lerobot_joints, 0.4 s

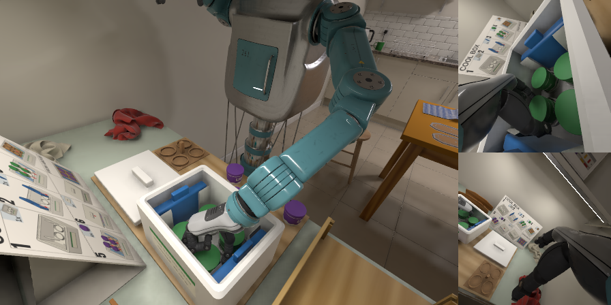R joints 129 22 -80 110 90 -99 88, 405 -38 495, 0 0 -100, 100 0 0, 96, tips 15 -12 123, 21 106 124, 4 106 125. L joints 66 43 -74 48 102 -39 -63, 628 379 75, 18 17 -97, -67 74 0, 42, tips 15 -7 124, 15 -84 126, 6 -44 64. Torso joints 348. Camera 764 555 501, -57 -58 -59, -75 66 8
{"right_j1.pos": 129.0, "right_j2.pos": 21.9, "right_j3.pos": -80.4, "right_j4.pos": 109.7, "right_j5.pos": 89.7, "right_j6.pos": -98.9, "right_j7.pos": 87.6, "right_grip.pos": 100, "right_thumb_x.pos": 15.0, "right_thumb_y.pos": -12.0, "right_thumb_z.pos": 123.1, "right_index_x.pos": 21.2, "right_index_y.pos": 105.6, "right_index_z.pos": 124.2, "right_middle_x.pos": 4.0, "right_middle_y.pos": 106.3, "right_middle_z.pos": 125.3, "left_j1.pos": 66.4, "left_j2.pos": 42.7, "left_j3.pos": -74.1, "left_j4.pos": 48.0, "left_j5.pos": 102.2, "left_j6.pos": -39.2, "left_j7.pos": -62.9, "left_grip.pos": 44, "left_thumb_x.pos": 15.3, "left_thumb_y.pos": -7.4, "left_thumb_z.pos": 124.4, "left_index_x.pos": 15.1, "left_index_y.pos": -84.0, "left_index_z.pos": 125.6, "left_middle_x.pos": 6.5, "left_middle_y.pos": -44.4, "left_middle_z.pos": 63.9, "t1.pos": 347.8}

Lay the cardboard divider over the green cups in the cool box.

{"right_j1.pos": 129.0, "right_j2.pos": 21.9, "right_j3.pos": -80.4, "right_j4.pos": 109.8, "right_j5.pos": 89.7, "right_j6.pos": -98.9, "right_j7.pos": 87.6, "right_grip.pos": 100, "right_thumb_x.pos": 15.0, "right_thumb_y.pos": -12.0, "right_thumb_z.pos": 123.1, "right_index_x.pos": 21.2, "right_index_y.pos": 105.6, "right_index_z.pos": 124.3, "right_middle_x.pos": 4.0, "right_middle_y.pos": 106.3, "right_middle_z.pos": 125.3, "left_j1.pos": 69.5, "left_j2.pos": 46.3, "left_j3.pos": -75.1, "left_j4.pos": 54.4, "left_j5.pos": 99.1, "left_j6.pos": -41.3, "left_j7.pos": -56.7, "left_grip.pos": 46, "left_thumb_x.pos": 15.3, "left_thumb_y.pos": -6.0, "left_thumb_z.pos": 124.4, "left_index_x.pos": 15.0, "left_index_y.pos": -87.2, "left_index_z.pos": 125.5, "left_middle_x.pos": 6.5, "left_middle_y.pos": -43.5, "left_middle_z.pos": 72.8, "t1.pos": 347.8}
